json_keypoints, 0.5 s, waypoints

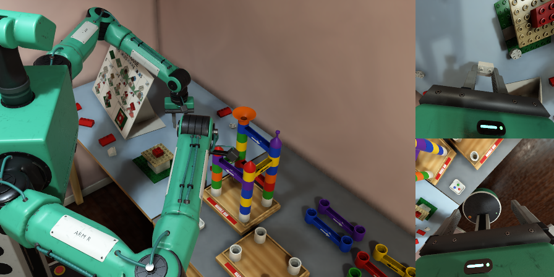R 484 -129 369, 0 0 -100, 0 -100 0, 110. L 456 460 120, 0 0 -100, -100 1 0, 30. Base. Camera 436 -921 1234, 7 75 -65, 100 -8 2
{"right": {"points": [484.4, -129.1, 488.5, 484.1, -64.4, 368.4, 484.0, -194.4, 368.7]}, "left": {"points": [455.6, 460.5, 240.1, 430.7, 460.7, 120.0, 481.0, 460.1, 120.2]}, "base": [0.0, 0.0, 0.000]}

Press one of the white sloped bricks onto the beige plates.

{"right": {"points": [484.5, -129.3, 488.3, 484.3, -64.3, 368.3, 484.2, -194.3, 368.4]}, "left": {"points": [407.8, 381.7, 252.3, 393.2, 394.6, 132.3, 423.1, 369.1, 132.3]}, "base": [0.0, -0.1, 0.000]}
